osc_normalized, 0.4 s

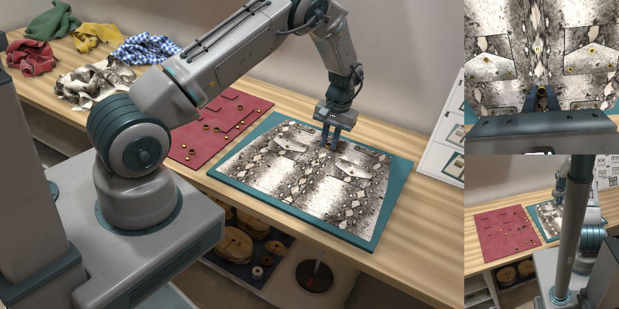R 659 -66 36, 0 0 -100, -19 98 0, 19. Base. Camera -211 -485 712, 58 53 -62, 70 -72 4

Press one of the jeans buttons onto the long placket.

[0.000, 0.001, -0.038, 0.000, 0.000, 0.000, 1.00, 0.000, 0.000, 0.000]
